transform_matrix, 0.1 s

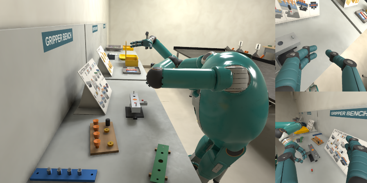R 522 -287 379, 24 96 -13, 97 -24 3, 126, tips 0 -75 146, 12 74 147, -12 74 147. L 421 -136 164, 53 -46 -71, -41 -87 27, 22, tips 0 20 146, 12 -19 147, -12 -19 147. Base. Camera 323 1054 536, 14 -93 -35, -98 -17 5
right matrix: -0.004 0.971 0.241 0.522 0.130 -0.238 0.962 -0.287 0.991 0.035 -0.126 0.379; gripper: 0.126; thumb: 0.000 -0.075 0.146; index: 0.012 0.074 0.147; middle: -0.012 0.074 0.147
left matrix: 0.746 -0.409 0.526 0.421 -0.152 -0.873 -0.464 -0.136 0.648 0.267 -0.713 0.164; gripper: 0.022; thumb: 0.000 0.020 0.146; index: 0.012 -0.019 0.147; middle: -0.012 -0.019 0.147
base: 0.000 0.000 0.000

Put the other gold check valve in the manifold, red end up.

right matrix: -0.003 0.971 0.241 0.523 0.132 -0.238 0.962 -0.285 0.991 0.034 -0.127 0.379
left matrix: 0.747 -0.409 0.525 0.422 -0.151 -0.872 -0.465 -0.134 0.648 0.268 -0.713 0.163
base: -0.011 -0.016 -0.001
